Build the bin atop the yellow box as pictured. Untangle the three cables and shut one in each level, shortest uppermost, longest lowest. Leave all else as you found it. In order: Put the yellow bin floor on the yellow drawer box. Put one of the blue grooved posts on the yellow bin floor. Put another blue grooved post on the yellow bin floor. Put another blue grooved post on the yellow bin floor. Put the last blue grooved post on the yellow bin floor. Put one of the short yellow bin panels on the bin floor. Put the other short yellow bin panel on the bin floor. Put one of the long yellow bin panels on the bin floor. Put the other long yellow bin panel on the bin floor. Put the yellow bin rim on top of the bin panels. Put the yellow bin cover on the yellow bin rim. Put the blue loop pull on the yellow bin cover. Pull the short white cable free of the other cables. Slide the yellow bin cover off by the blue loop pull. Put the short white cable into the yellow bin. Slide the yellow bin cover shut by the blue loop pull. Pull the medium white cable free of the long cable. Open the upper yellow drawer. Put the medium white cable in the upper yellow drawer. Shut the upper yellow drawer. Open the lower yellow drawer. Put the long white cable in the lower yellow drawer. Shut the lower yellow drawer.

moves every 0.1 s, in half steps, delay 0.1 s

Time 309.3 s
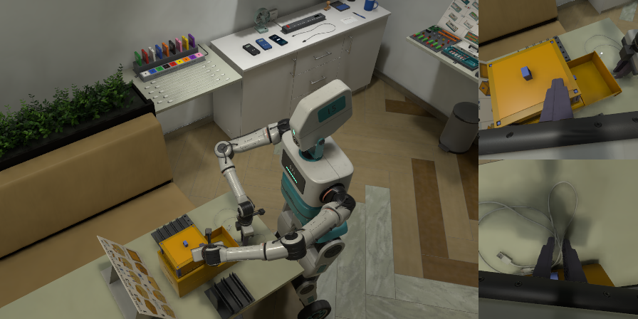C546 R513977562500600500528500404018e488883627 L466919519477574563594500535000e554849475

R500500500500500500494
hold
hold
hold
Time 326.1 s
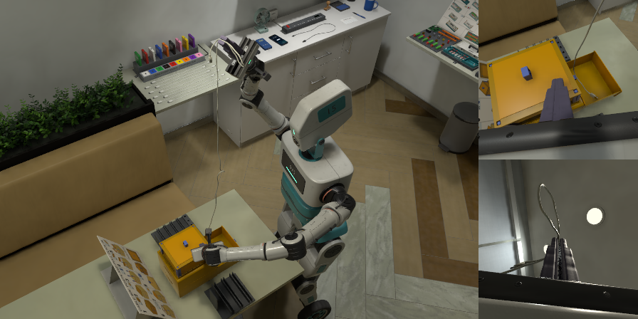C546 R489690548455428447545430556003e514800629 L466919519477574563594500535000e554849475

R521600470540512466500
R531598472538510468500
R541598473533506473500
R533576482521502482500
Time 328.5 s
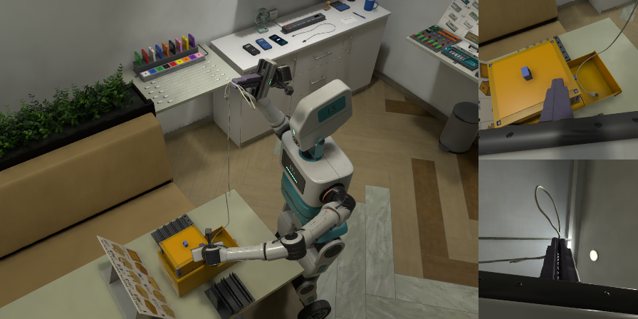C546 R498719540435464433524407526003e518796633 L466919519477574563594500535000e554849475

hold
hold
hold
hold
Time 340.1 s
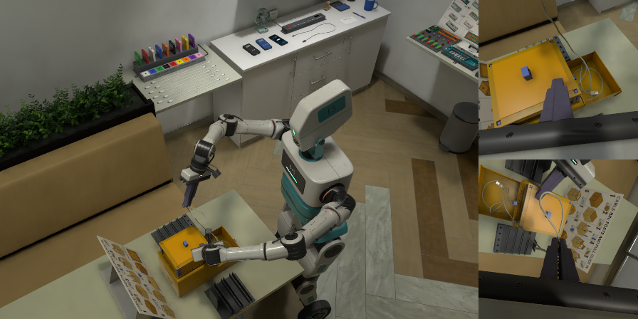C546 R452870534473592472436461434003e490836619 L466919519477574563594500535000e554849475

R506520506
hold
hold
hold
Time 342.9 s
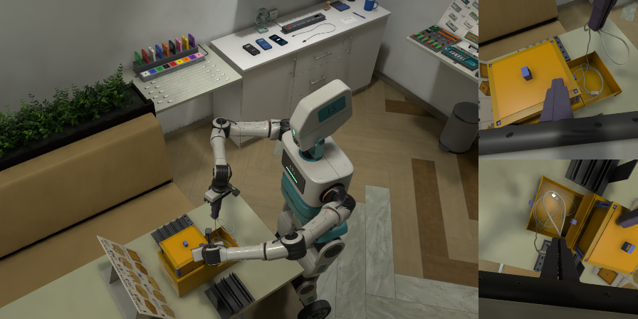C546 R477919552488599488439483422003e483859634 L466919519477574563594500535000e554849475

R496568473501476504500
R503568477503478503500
R507568484503482503500
R509564489501484501500
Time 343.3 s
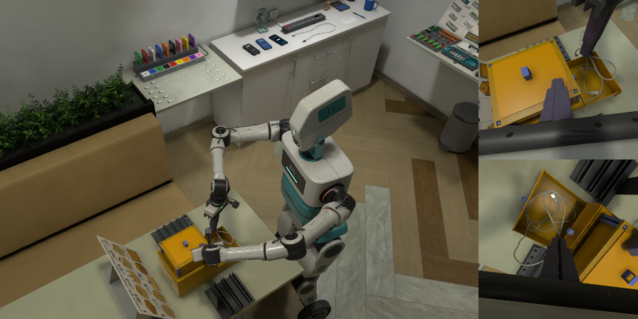C546 R477932547488599488452484414003e484864630 L466919519477574563594500535000e554849475

R509562494501486501500
R508556497501490501500
R506536500
R503512500500498500500
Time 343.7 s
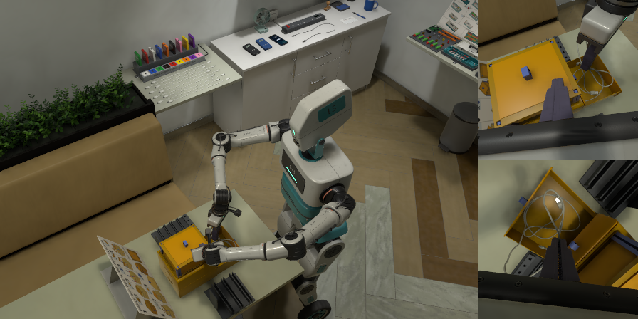C546 R479946545488599488461484409003e485871628 L466919519477574563594500535000e554849475

hold
hold
hold
hold
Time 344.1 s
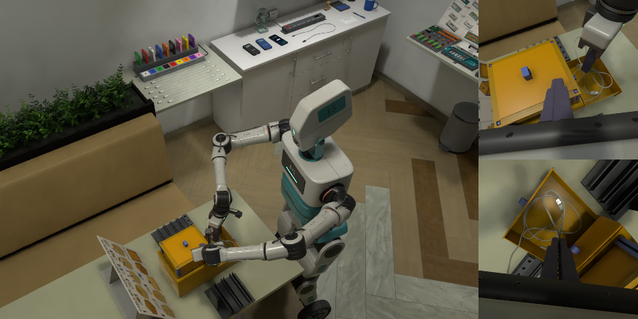C546 R479947545488598488462484409003e485871628 L466919519477574563594500535000e554849475

hold
hold
hold
R514508489503476503500
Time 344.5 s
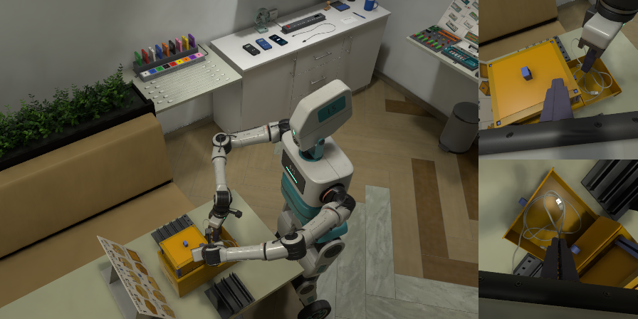C546 R479947545488599488462484409003e485871628 L466919519477574563594500535000e554849475

R530516479506450506500
R535522479507442507500
R530522482507442507500
R524524487507442507500e504498482
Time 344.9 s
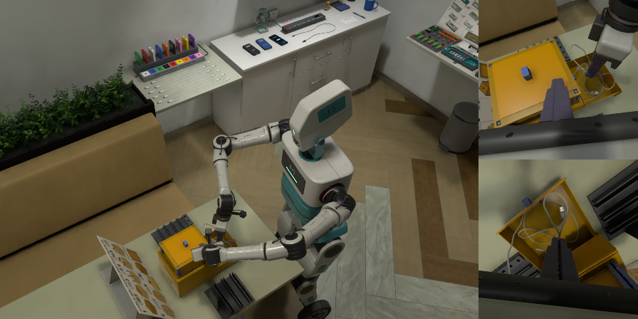C546 R484949542487598488490487401003e486872624 L466919519477574563594500535000e554849475

R517526492507442507500
R513526493507440507500
R511528494507440507500
R507528496507442507500
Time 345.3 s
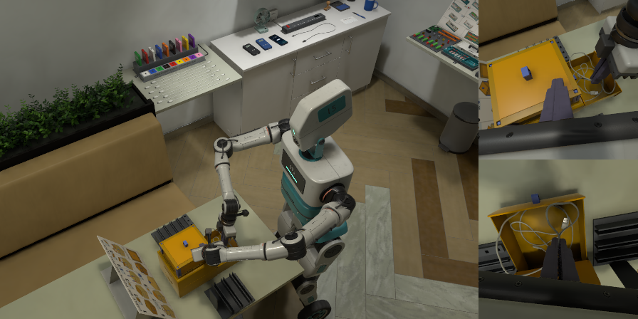C546 R488955540487598488534493406003e487872620 L466919519477574563594500535000e554849475

R503528497507442507500
R497526497507442507500
R493526499507442507500
R492526500507442507500
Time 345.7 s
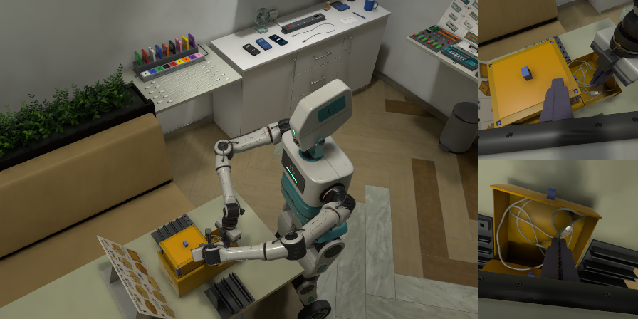C546 R489961539487598488571500430003e487874619 L466919519477574563594500535000e554849475

R490526501507440507500
R484528504507440507500
R483526506507446507500
R487516504504466504500
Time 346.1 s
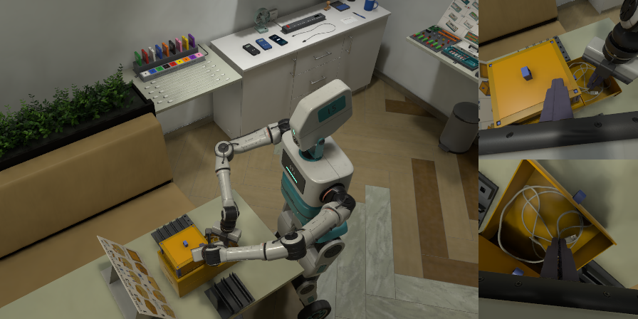C546 R486967539487598488594508467003e488875618 L466919519477574563594500535000e554849475

hold
hold
hold
hold
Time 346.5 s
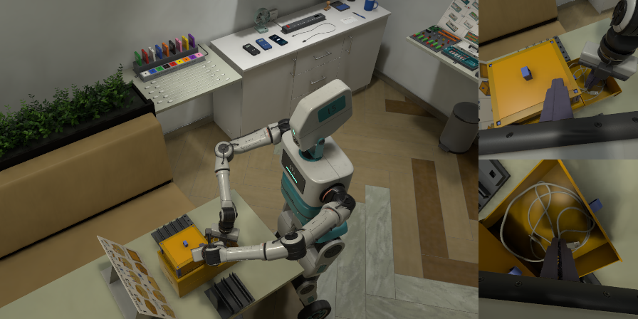C546 R485969540487598487598510482003e488875618 L466919519477574563594500535000e554849475

R493508496
R489516491
R486514489
R483506486500500500521
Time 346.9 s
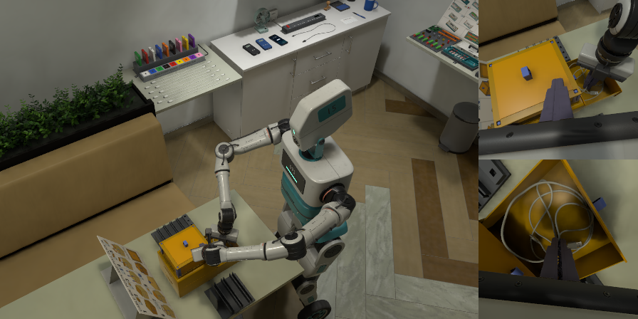C546 R484970539488598488598510482003e488876617 L466919519477574563594500535000e554849475

R487500490
hold
hold
hold
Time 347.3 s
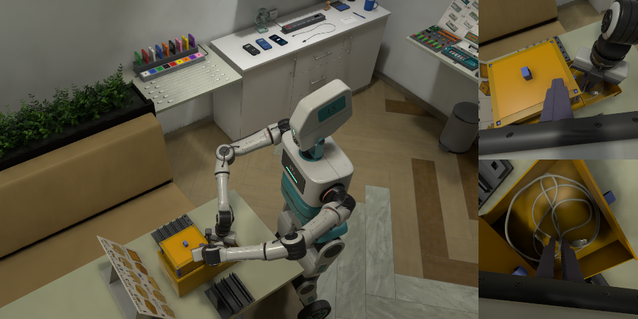C546 R481971537488598488598510482023e489877615 L466919519477574563594500535000e554849475

hold
R499498501
R501478504
R506456506
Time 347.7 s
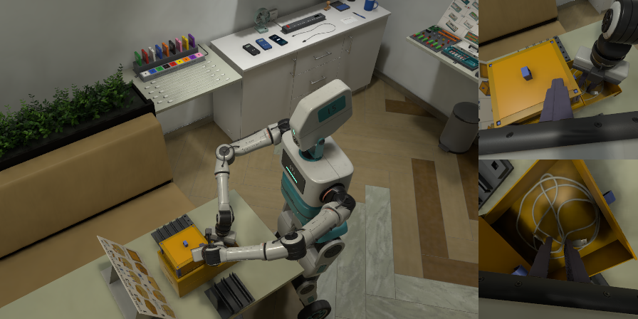C546 R481971537487598488598510482024e489877616 L466919519477574563594500535000e554849475

R510440507499504499500
R515434513499510499500e487456521
R517430517500518497500
R517426520499528496540
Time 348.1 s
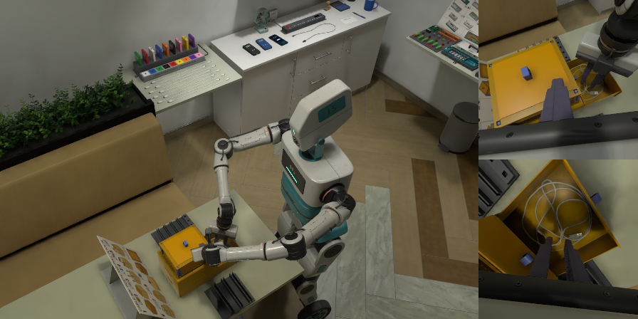C546 R484959539487598487597510479024e487870619 L466919519477574563594500535000e554849475

R515422521496540496540
R513422524496550496540
R511422526496554493540
R511422526496554493540
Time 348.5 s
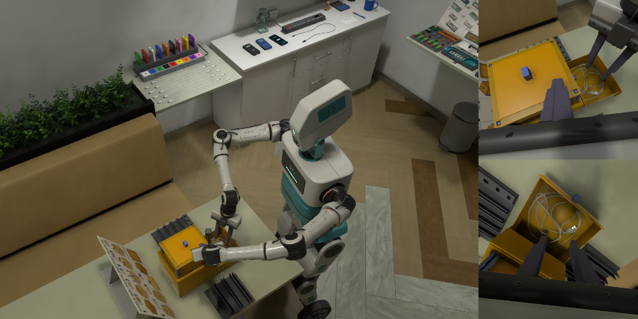C546 R487942544486598488587506452056e485861625 L466919519477574563594500535000e554849475

R513422527496556496538
R513428524496552496500
R506456514497532497500
R501486504
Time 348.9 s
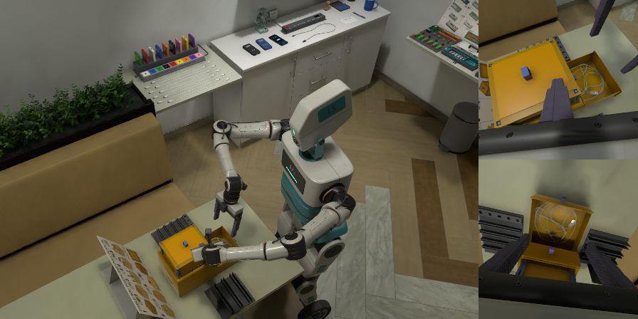C546 R490925549485598489561500421112e484853630 L466919519477574563594500535000e554849475

R500500500
R500502500501500499500
hold
R504508501500500500460
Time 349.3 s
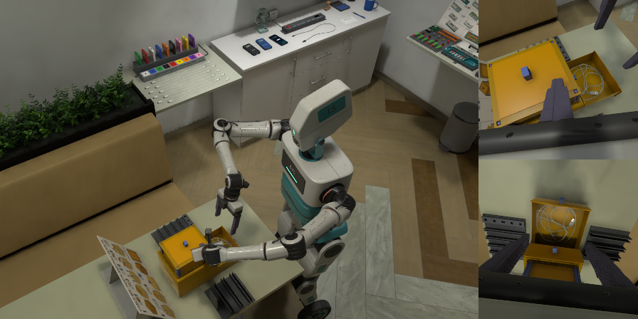C546 R490923550485598490557500418112e484852630 L466919519477574563594500535000e554849475

R520538514494500508460
R539574528490500516460e494522525
R549590536487500518500
R551590537487500518500
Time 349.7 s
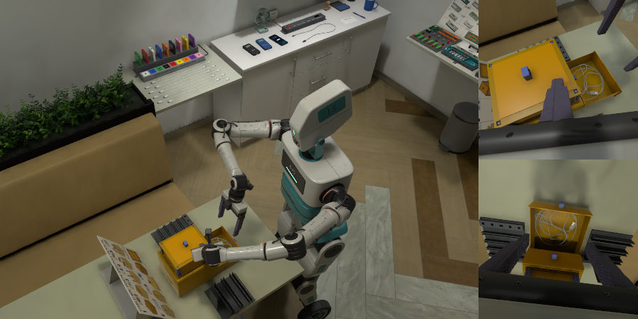C546 R494931553480597486557500418112e484854633 L466919519477574563594500535000e554849475

R548590534487498518500
R544590530487500515460
R527590516493500510461
R507590501e509560489
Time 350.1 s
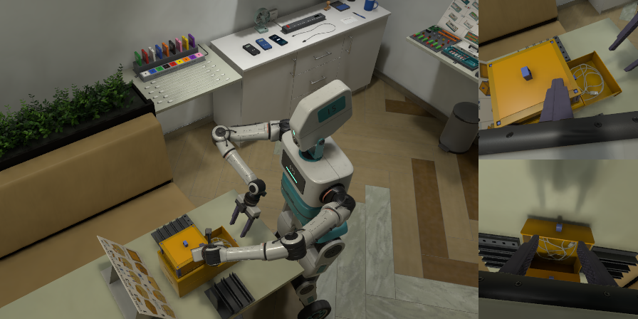C546 R505951561467592477557500418069e484867633 L466919519477574563594500535000e554849475

R489582491499500501500e510544487
R477568486
R465540476
R453514467
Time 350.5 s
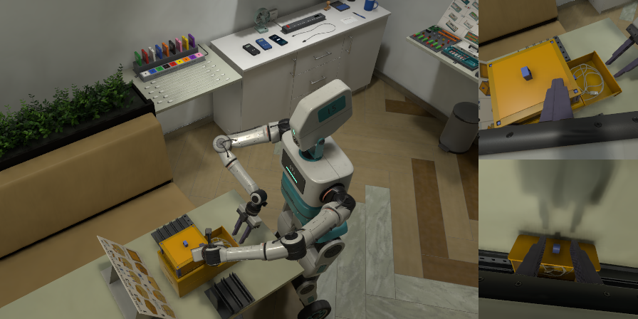C546 R504968560465590476557500418048e486878631 L466919519477574563594500535000e554849475

R442500459
R431498453e499482484
R428498450
R428498450
